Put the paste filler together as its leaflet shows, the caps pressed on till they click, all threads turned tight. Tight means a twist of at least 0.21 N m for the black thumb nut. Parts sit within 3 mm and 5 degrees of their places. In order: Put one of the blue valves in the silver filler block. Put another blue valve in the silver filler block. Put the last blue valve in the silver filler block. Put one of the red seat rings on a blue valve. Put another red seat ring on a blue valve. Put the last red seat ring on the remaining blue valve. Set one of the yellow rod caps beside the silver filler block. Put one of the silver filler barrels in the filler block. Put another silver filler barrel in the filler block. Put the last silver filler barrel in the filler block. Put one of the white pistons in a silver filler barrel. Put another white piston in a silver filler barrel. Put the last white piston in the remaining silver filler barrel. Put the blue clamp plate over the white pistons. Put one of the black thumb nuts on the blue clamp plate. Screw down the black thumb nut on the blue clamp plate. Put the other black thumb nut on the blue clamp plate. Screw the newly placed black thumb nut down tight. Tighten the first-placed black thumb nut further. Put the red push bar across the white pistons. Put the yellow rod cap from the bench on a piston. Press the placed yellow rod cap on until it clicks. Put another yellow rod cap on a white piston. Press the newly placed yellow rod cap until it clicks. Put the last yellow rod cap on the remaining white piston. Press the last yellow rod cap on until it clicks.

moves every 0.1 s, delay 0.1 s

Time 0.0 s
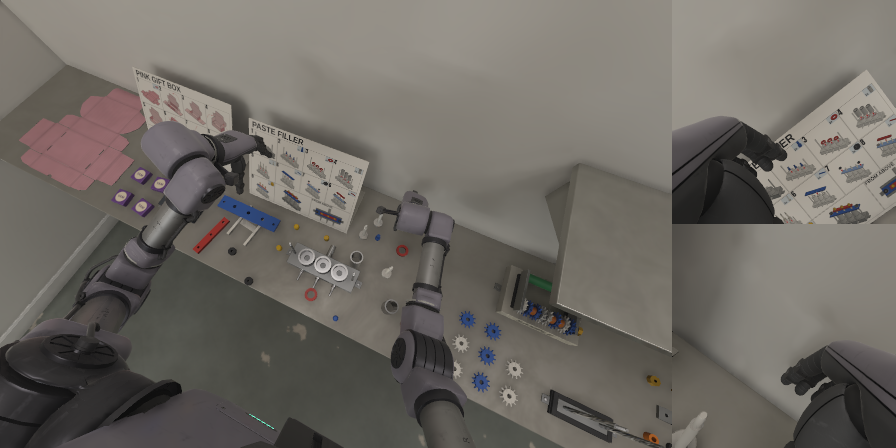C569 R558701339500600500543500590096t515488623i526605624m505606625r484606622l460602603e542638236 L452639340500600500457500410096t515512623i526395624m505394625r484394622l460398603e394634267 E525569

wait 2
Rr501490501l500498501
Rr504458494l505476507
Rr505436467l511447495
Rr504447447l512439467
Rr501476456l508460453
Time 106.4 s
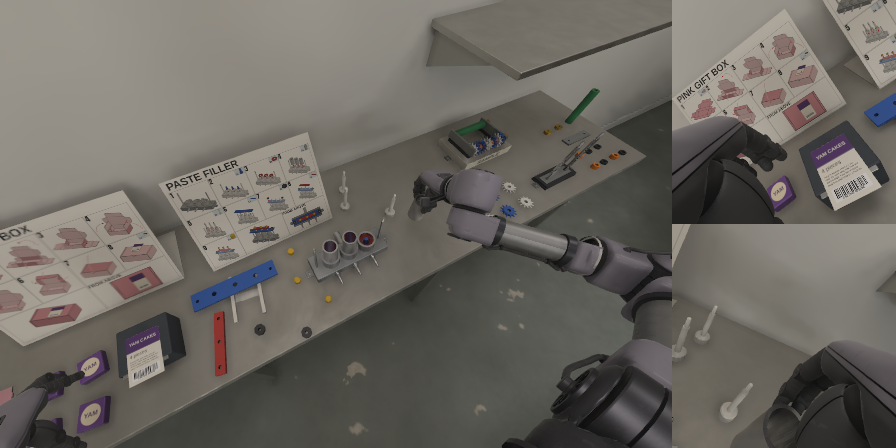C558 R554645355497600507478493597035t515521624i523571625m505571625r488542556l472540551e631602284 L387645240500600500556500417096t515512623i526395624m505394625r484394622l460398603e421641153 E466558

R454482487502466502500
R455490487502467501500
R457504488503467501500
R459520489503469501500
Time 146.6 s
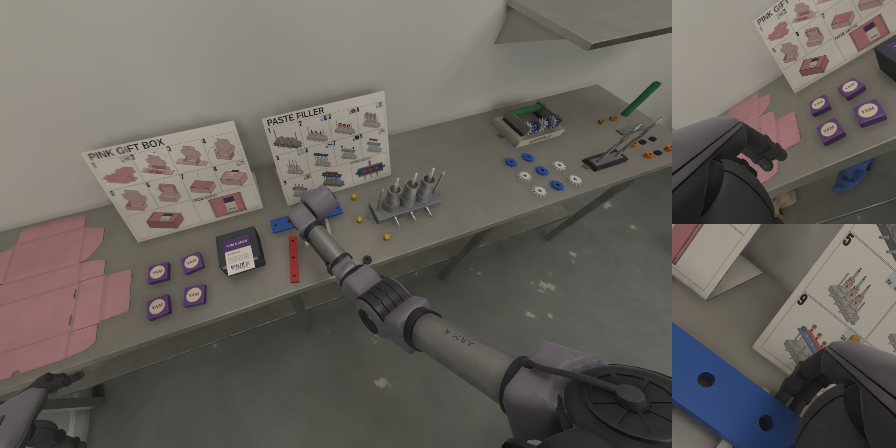C558 R477689379500600500467500594051t515511625i523576626m505578626r489540566l473538559e524634285 L385641243500600500556500417096t515512623i526395624m505394625r484394622l460398603e418637156 E466558

Rt501519498i499493499m500491498r500500499l500500499
Rt503535492i499485496m500484495r500500497l500500497
Rt504544486i498479494m500480493
R500499500r500500497
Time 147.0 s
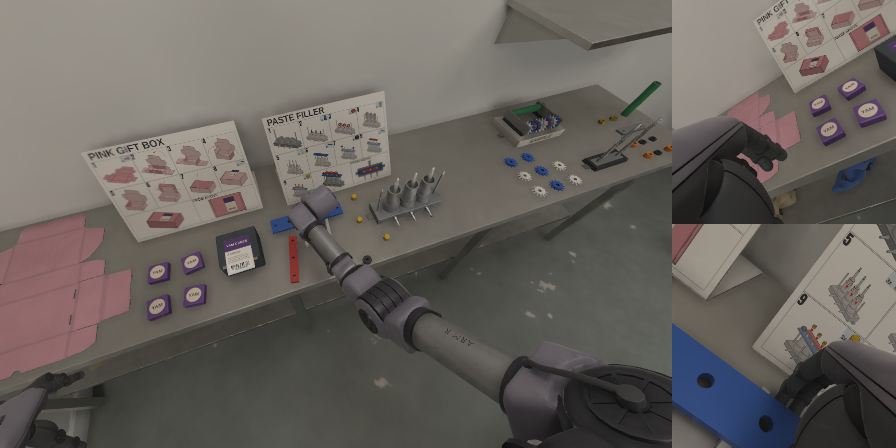C558 R478689379500600500467500594046t515515625i523576626m505576625r489540564l473538557e523633285 L385641243500600500556500417096t515512623i526395624m505394625r484394622l460398603e418637156 E466558

R500494501t504543485i498476494m500477492r500500497l500500498
R500488501l500500498
R499478501r500500497l500500498
R499471500r500501497l500501498
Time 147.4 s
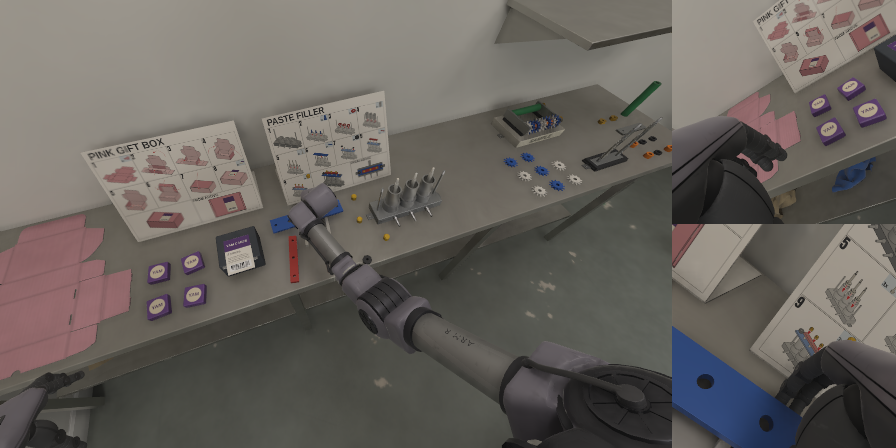C558 R478685379500600500467500594046t514515624i523575626m505576625r489540560l473538554e523634284 L385641243500600500555500417096t515512623i526395624m505394625r484394622l460398603e418637156 E466558

R500478500
hold
Rt506543486i498477494r500501498l500501498
R500499500
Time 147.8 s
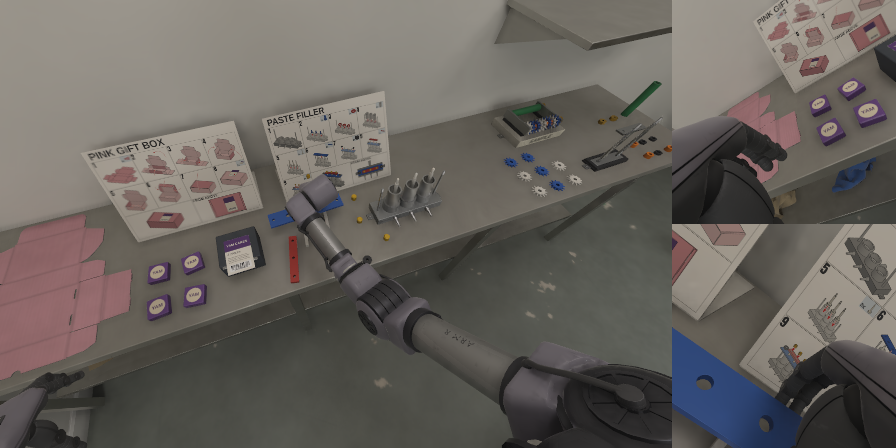C558 R478679379500600500467500594046t514515624i523575626m505576625r488542557l473539553e523634284 L385641242500600500556500417096t515512623i526395624m505394625r484394622l460398603e418637156 E466558

R500497501
R501490501
R503481501
R508471502499500500500
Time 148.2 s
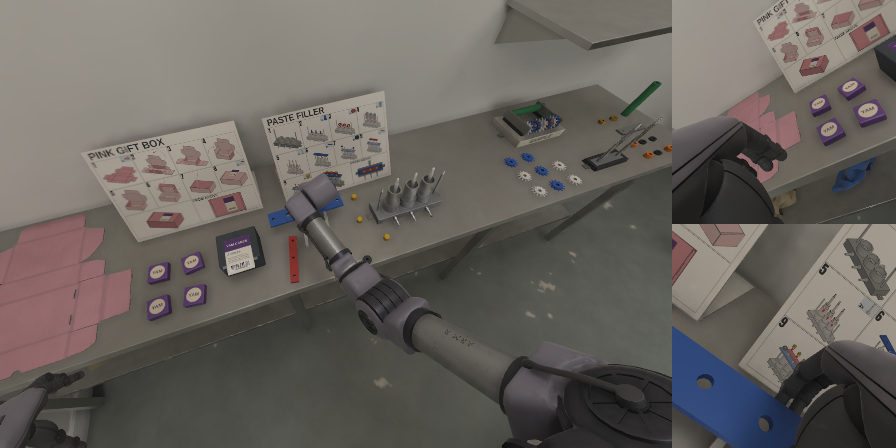C558 R478677379500600500467500594046t515515624i523575625m505575625r488542556l472539551e523634284 L385641243500600500556500417096t515512623i526395624m505394625r484394622l460398603e418637156 E466558

R516463503498500500500
R530458507497501499500
R542458509496501499500
R553462511494500499500
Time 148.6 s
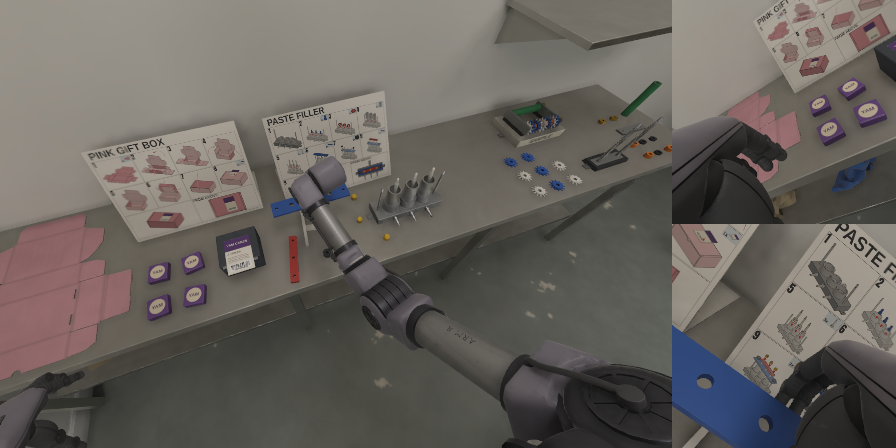C558 R487661380501600497468503595046t515515624i523575625m505575625r488542556l472539551e529633289 L385641242500600500555500417096t515512623i526395624m505394625r484394622l460398603e418637156 E466558

R558469511493500498500
R562474512493500498500
R565478513493500498500
R565484513493500498500
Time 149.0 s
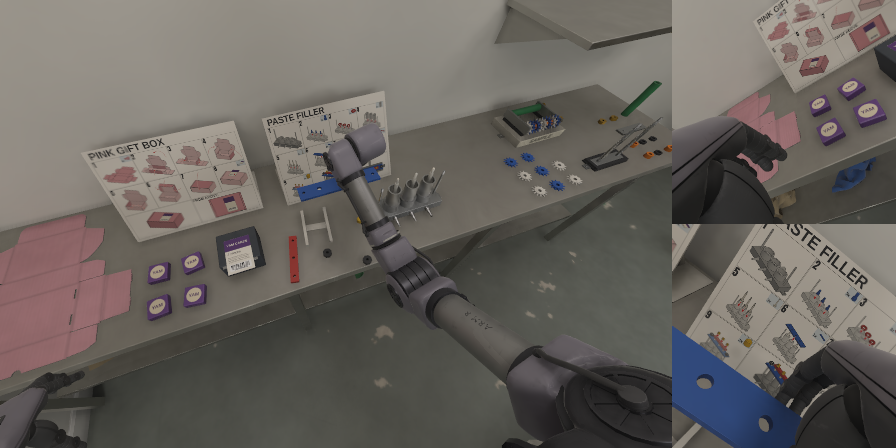C558 R515648385503599487468514594046t515515624i523575625m505575625r488542556l472539551e546630300 L385641243500600500555500417096t515512623i526395624m505394625r484394622l460398603e418637156 E466558

R567487513493501498500
R566491512494501498500
R566493512494500498500
R560497511494500498500
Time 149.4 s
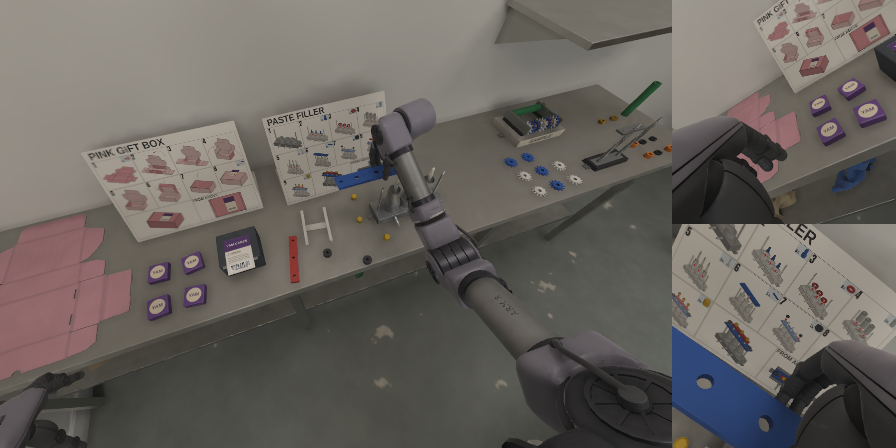C558 R540644389506598479469522592046t515515624i523575625m505575625r488542556l472539551e568624307 L385641243500600500555500417096t515512623i526395624m505394625r484394622l460398603e418637156 E466558

R552499510494501499500
R544502508495501499500
R534504507497500499500
R520508504
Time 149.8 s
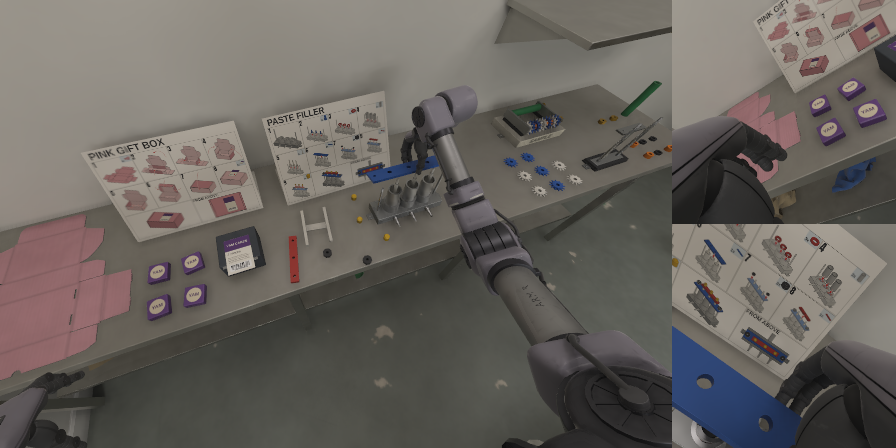C558 R562644393507595470470530590046t515515624i523575625m505575625r488542556l472539551e578617310 L385641243500600500555500417096t515512623i526395624m505394625r484394622l460398603e418637156 E466558

R509509502
R503507500
hold
hold
